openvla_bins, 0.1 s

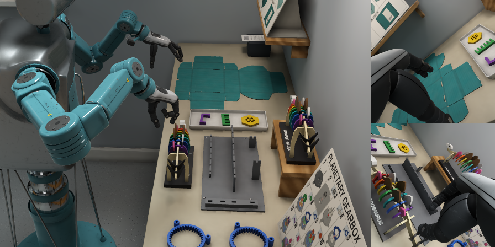R -61 -5 1417, 1 83 56, 92 -23 33, 17, tips 15 24 124, 15 70 125, 6 43 73. L -78 -243 1905, 21 81 55, -97 23 2, 96, tips 15 12 123, 21 -106 124, 4 -106 125. Base. Camera 1013, 0 -84 -54

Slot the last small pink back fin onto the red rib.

125 132 114 127 117 122 47 128 128 128 128 128 128 128 128 128 128 128 128 128 128 128 255 128 128 128 128 128 128 128 128 128 128 128 128
